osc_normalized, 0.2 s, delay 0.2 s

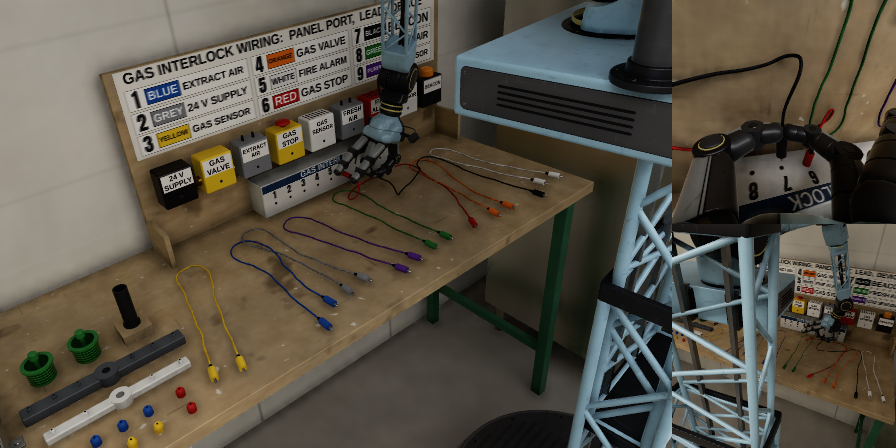R 719 -172 35, 7 30 -95, -1 95 30, 0, tips 0 -13 158, 30 126 156, 0 7 160, -30 126 155. Base. Camera -261 834 757, 65 -55 -53, -69 -72 -9

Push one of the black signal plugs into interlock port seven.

[0.031, 0.005, -0.010, 0.000, 0.000, 0.000, 0.99, 0.000, 0.000, 0.000, 0.000, 0.000, 0.000, 0.000, 0.000, 0.000, 0.000, 0.000, 0.000, 0.000, 0.000, 0.000]
